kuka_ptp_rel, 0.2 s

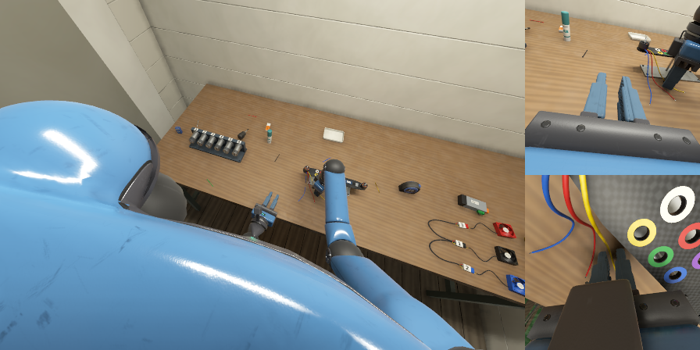R joints -21 22 70 0 -92 -45, 534 -46 834, 0 -1 -100, 91 -41 0, 13. L joints -50 -33 105 -92 -51 -75, 377 129 915, 98 3 -17, 3 -100 0, 20. Torso joints 746. Base. Camera 88 31 1654, 43 23 -87, 47 -88 0

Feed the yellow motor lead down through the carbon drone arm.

R: PTP_REL {A1 0.04, A2 -0.03, A3 -0.70, A4 0.01, A5 0.71, A6 -0.03}
L: PTP_REL {A1 0.12, A2 0.03, A3 -0.02, A4 0.00, A5 0.11, A6 -0.03}
